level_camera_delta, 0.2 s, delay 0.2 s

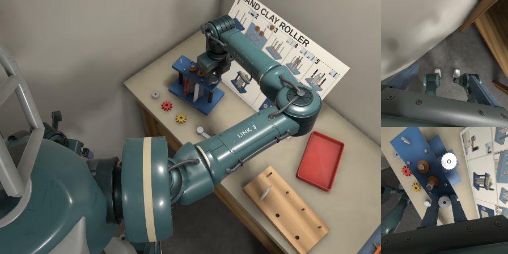R 95 819 582, 0 100 0, 80 0 60, 27. L -349 959 378, 2 98 17, 99 1 -13, 110. Base. Camera 981, 3 89 45, 100 -3 0

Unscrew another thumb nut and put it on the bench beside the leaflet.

R500500500500401500494 L500500500 B500500500
